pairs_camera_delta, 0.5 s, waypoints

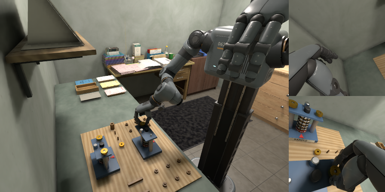R -10 145 843, -2 89 46, -98 -12 19, 18, tips 15 27 123, 25 63 125, 6 60 124, -13 42 56. L 191 -64 305, -1 88 48, 76 -31 58, 96, tips 17 13 122, 29 -106 123, 6 -107 125, -18 -107 121. Base. Camera 674, 1 -88 -48

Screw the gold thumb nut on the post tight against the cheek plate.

R: position x=-1 y=+0 z=-1 rotation rx=+0.0 ry=+17.7 rz=+9.7 grip=-14 thumb thumb_x=+10 thumb_y=+42 thumb_z=-20 index index_x=-2 index_y=-23 index_z=-10 middle middle_x=+0 middle_y=-18 middle_z=-10 ring ring_x=+0 ring_y=+1 ring_z=+0 | L: position x=+0 y=+2 z=-1 rotation rx=+0.1 ry=+0.0 rz=+0.0 | base forward=+0 left=+0 turn_left=+0.0
